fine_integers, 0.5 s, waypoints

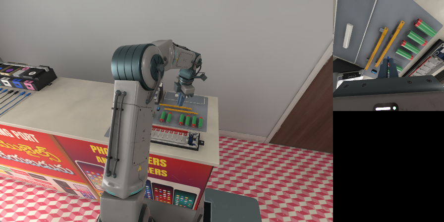R 11 -548 72, 13 7 -99, -56 83 -2, 4. Base. Head -77 42. Camera -58 69 584, 16 -72 -68, -98 -22 0
1095,-54803,7192,-8867,28602,381,380,0,0,0,-13508,7416

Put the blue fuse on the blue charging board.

-5394,-43321,7119,-18054,24171,1357,0,3,0,-2,-13498,7416
